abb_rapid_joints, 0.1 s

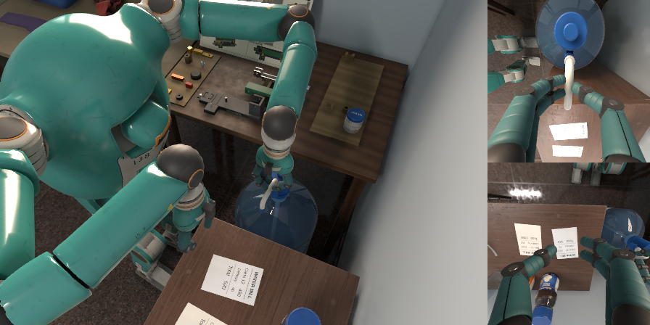R joints 101 68 -66 125 101 -91 -19, 385 -153 272, 0 0 -100, -16 99 0, 35, tips 0 -27 145, 12 25 147, -12 25 147. L joints 96 50 -75 107 -92 84 78, 446 80 172, -1 -2 -100, 100 1 -1, 6, tips 0 12 145, 12 -11 146, -12 -11 146. Torso joints 443. Base. Camera 620 -383 963, -28 51 -82, 88 48 0
T_ROB_R: MoveAbsJ [101.1,68.0,-66.3,124.9,101.0,-91.5,-18.7], vmax, fine, tool0;
T_ROB_R: g_MoveTo 34.9;
T_ROB_R: Set_thumb [0.0,-26.8,144.9];
T_ROB_R: Set_index [11.5,25.4,146.7];
T_ROB_R: Set_middle [-11.5,25.1,146.7];
T_ROB_L: MoveAbsJ [96.1,49.9,-75.0,106.8,-92.0,84.2,78.3], vmax, fine, tool0;
T_ROB_L: g_MoveTo 6.0;
T_ROB_L: Set_thumb [0.0,11.7,144.6];
T_ROB_L: Set_index [11.5,-11.5,146.2];
T_ROB_L: Set_middle [-11.5,-11.3,146.2];
Set_torso [443.1];
Set_base [0.0,0.0,0.0];

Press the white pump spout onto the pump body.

T_ROB_R: MoveAbsJ [101.3,67.8,-66.2,124.7,101.1,-91.6,-18.7], vmax, fine, tool0;
T_ROB_R: g_MoveTo 35.0;
T_ROB_R: Set_thumb [0.0,-26.9,144.9];
T_ROB_R: Set_index [11.5,25.8,146.6];
T_ROB_R: Set_middle [-11.5,25.6,146.7];
T_ROB_L: MoveAbsJ [95.1,50.0,-75.6,106.7,-92.9,83.6,78.0], vmax, fine, tool0;
T_ROB_L: g_MoveTo 0.0;
T_ROB_L: Set_thumb [0.0,-10.4,132.7];
T_ROB_L: Set_index [11.5,8.5,136.4];
T_ROB_L: Set_middle [-11.5,7.1,137.5];
Set_base [-0.2,-0.1,0.0];
